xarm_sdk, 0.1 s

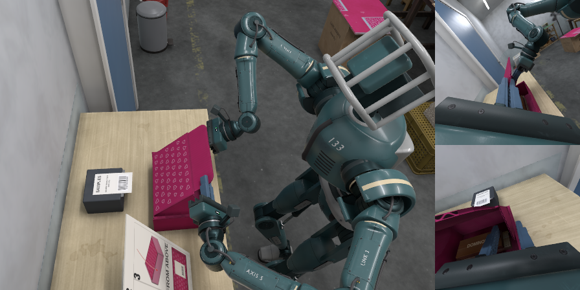R 504 -105 127, 88 -2 -48, -7 -99 -8, 36. L 475 96 213, 1 -100 1, -67 -1 -74, 2. Base. Camera 566 632 1014, -13 -63 -76, -99 12 7
right.set_servo_cartesian([504.2, -104.8, 126.7, -170.8, -60.9, -11.9])
right.set_gripper_position(275)
left.set_servo_cartesian([475.4, 96.1, 213.1, -89.3, -41.9, -179.9])
left.set_gripper_position(17)
base.move(0.0, 0.0, 0.0)

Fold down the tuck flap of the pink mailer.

right.set_servo_cartesian([481.4, -108.4, 140.7, -170.8, -60.9, -11.9])
left.set_servo_cartesian([475.3, 96.1, 213.0, -88.9, -42.0, -180.0])
left.set_gripper_position(0)
base.move(0.1, 0.0, 0.0)
